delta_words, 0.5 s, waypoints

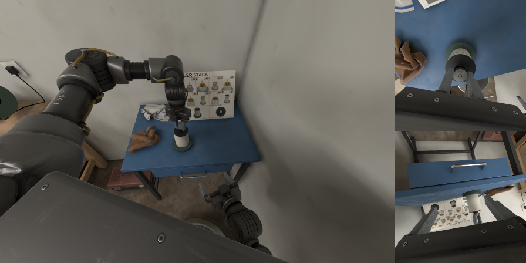R 73 585 210, -34 47 82, -92 0 -38, 110. L -86 503 452, -1 100 -1, 90 0 -43, 31. Base. Head 18 50. Camera 1455, 0 77 64, 100 0 0

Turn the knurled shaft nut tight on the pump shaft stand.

R right 0 L right 0 open 17 B500500500
